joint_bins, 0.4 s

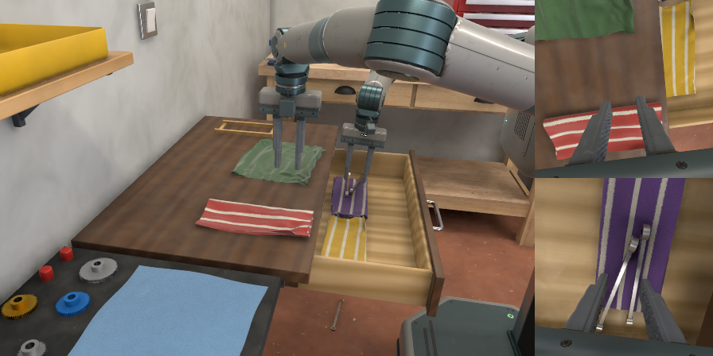R joints 74 47 -93 127 -112 85 -9, 478 -210 722, 7 -1 -100, 100 0 7, 45. L joints 112 30 -113 95 108 -77 -31, 636 162 921, 1 0 -100, -100 0 -1, 34. Torso joints 595. Base. Camera 492 1058 1333, 19 -88 -45, -98 -21 1

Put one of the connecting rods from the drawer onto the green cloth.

125 127 127 123 129 125 124 89 128 128 128 128 128 128 128 68 128 128 128 128
